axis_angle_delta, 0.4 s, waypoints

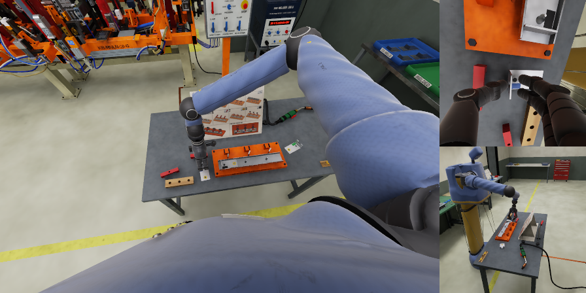R 517 30 44, -16 -2 -99, -98 -7 16, 20, tips 0 -22 177, 15 20 178, -15 21 178. Base. Head -8 58. Camera 126 -13 842, 52 -7 -85, -14 -99 0

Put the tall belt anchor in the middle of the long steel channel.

position: 0.0 0.0 -1.9; rotation: 0.45 -0.89 0.06 0.2; gripper: 2.1; thumb: 0.0 0.0 0.0; index: 0.0 -0.1 0.0; middle: 0.0 0.0 0.0
base: 0.0 0.0 0.0
head: 0.8 -0.3
